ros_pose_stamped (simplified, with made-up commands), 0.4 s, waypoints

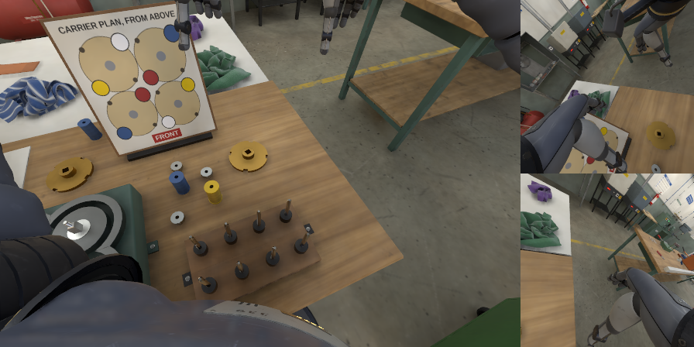R 611 10 279, 0 0 -100, 100 0 0, 96, tips 15 -12 123, 21 106 124, 4 106 125, -13 107 122, -28 104 102. L 471 211 327, 0 0 -100, -100 0 0, 96, tips 15 12 123, 21 -106 124, 4 -106 125, -13 -107 122, -28 -104 102. Base. Head 15 56. Camera 119 18 475, 54 14 -83, 26 -97 0
right_pose: {position: {x: 0.6107, y: 0.0100, z: 0.2787}, orientation: {x: -0.707, y: -0.707, z: 0.001, w: 0.000}}
right_gripper: {position: 0.0960}
right_thumb: {thumb_x: 0.0150, thumb_y: -0.0120, thumb_z: 0.1231}
right_index: {index_x: 0.0211, index_y: 0.1056, index_z: 0.1242}
right_middle: {middle_x: 0.0040, middle_y: 0.1063, middle_z: 0.1253}
right_ring: {ring_x: -0.0125, ring_y: 0.1067, ring_z: 0.1216}
right_little: {little_x: -0.0281, little_y: 0.1044, little_z: 0.1022}
left_pose: {position: {x: 0.4705, y: 0.2109, z: 0.3268}, orientation: {x: -0.706, y: 0.708, z: 0.000, w: 0.001}}
left_gripper: {position: 0.0960}
left_thumb: {thumb_x: 0.0150, thumb_y: 0.0120, thumb_z: 0.1231}
left_index: {index_x: 0.0211, index_y: -0.1056, index_z: 0.1242}
left_middle: {middle_x: 0.0040, middle_y: -0.1062, middle_z: 0.1253}
left_ring: {ring_x: -0.0126, ring_y: -0.1069, ring_z: 0.1215}
left_little: {little_x: -0.0282, little_y: -0.1044, little_z: 0.1022}
base: {forward: 0.0000, left: 0.0000, turn_left: 0.000}
head: {pan: 0.260, tilt: 0.973}

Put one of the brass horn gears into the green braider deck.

right_pose: {position: {x: 0.6106, y: 0.0101, z: 0.2787}, orientation: {x: -0.707, y: -0.707, z: 0.001, w: 0.000}}
left_pose: {position: {x: 0.4704, y: 0.2111, z: 0.3268}, orientation: {x: -0.709, y: 0.705, z: -0.001, w: -0.001}}
base: {forward: -0.0033, left: 0.0000, turn_left: 0.020}
